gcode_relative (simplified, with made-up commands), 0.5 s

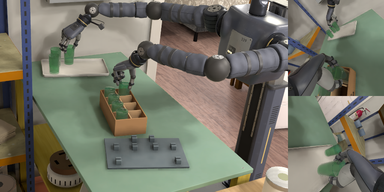R 606 -656 903, 10 -28 -95, 95 32 0, 46, tips 15 16 124, 24 77 125, 6 76 125, -10 40 64, -21 39 57. L 545 -197 912, -1 -1 -100, -41 91 -1, 40, tips 15 -18 124, 24 -74 125, 6 -73 125, -10 -43 56, -22 -42 51. Base. Camera 1432 1296 1771, -49 -74 -46, -85 51 9

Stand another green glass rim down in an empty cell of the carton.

T1 G91 G1 X-3.5 Y16.2 Z92.2 A4.6 B0.4 C-2.2 S30.7
T1 M100 (thumb) 0.0 1.4 -0.7
T1 M100 (index) 0.1 -3.1 -1.1
T1 M100 (middle) 0.0 -2.2 -1.1
T1 M100 (ring) 0.1 0.0 -4.9
T1 M100 (little) 0.2 0.5 -3.8
T2 G91 G1 X0.1 Y0.3 Z-19.4 A0.0 B0.0 C0.0 S25.5
T2 M100 (thumb) -0.5 10.0 2.4
T2 M100 (index) 0.8 -5.2 1.0
T2 M100 (middle) 0.1 -4.6 1.7
